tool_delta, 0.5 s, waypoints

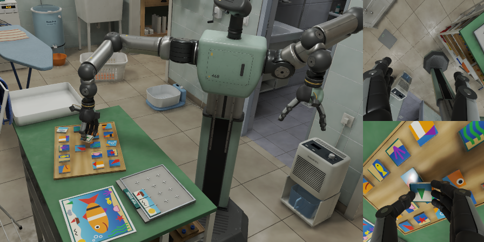R -382 930 1389, -6 99 -8, 25 9 96, 33, tips 0 -26 145, 23 24 146, 0 24 147, -23 24 146. L 492 621 1107, 0 100 0, -98 0 20, 126, tips 0 76 145, 23 -74 147, 0 -74 147, -23 -74 147. Base. Camera 1003, 4 51 86, 100 -7 0

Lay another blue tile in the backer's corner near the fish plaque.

R392430503492510597485t500514496i500493498m500492498r500493498 L501500500500500500500 B500500500
